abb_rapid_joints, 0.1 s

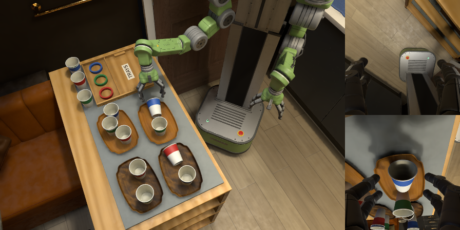R joints 31 -18 72 60 150 135 -24, 489 -348 893, 27 23 -93, -64 77 0, 84, tips 18 -50 147, 18 50 147, -18 50 147, -18 -50 147. L joints -1 -60 87 88 114 155 -155, 337 193 896, 0 0 -100, 0 -100 0, 126, tips 18 74 147, 18 -74 147, -18 -74 147, -18 74 147. Torso joints 680. Base. Camera 1179 118 2048, -46 -24 -85, -42 91 -2
T_ROB_R: MoveAbsJ [31.4,-18.2,72.0,60.5,150.4,134.6,-24.2], vmax, fine, tool0;
T_ROB_R: g_MoveTo 84.2;
T_ROB_R: Set_thumb [18.4,-50.2,146.7];
T_ROB_R: Set_index [18.4,50.0,146.9];
T_ROB_R: Set_middle [-18.4,50.0,146.9];
T_ROB_R: Set_ring [-18.4,-50.0,146.9];
T_ROB_L: MoveAbsJ [-0.8,-59.6,87.1,88.0,113.8,155.2,-155.4], vmax, fine, tool0;
T_ROB_L: g_MoveTo 126.1;
T_ROB_L: Set_thumb [18.4,74.0,146.6];
T_ROB_L: Set_index [18.4,-74.1,146.5];
T_ROB_L: Set_middle [-18.4,-74.1,146.5];
T_ROB_L: Set_ring [-18.4,74.1,146.5];
Set_torso [680.4];
Set_base [0.0,0.0,0.0];

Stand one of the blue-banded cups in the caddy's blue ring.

T_ROB_R: MoveAbsJ [30.0,-16.7,66.5,61.3,154.1,128.7,-19.4], vmax, fine, tool0;
T_ROB_R: g_MoveTo 84.8;
T_ROB_R: Set_thumb [18.4,-50.3,146.6];
T_ROB_R: Set_index [18.4,51.2,146.8];
T_ROB_R: Set_middle [-18.4,51.2,146.8];
T_ROB_R: Set_ring [-18.4,-50.3,146.8];
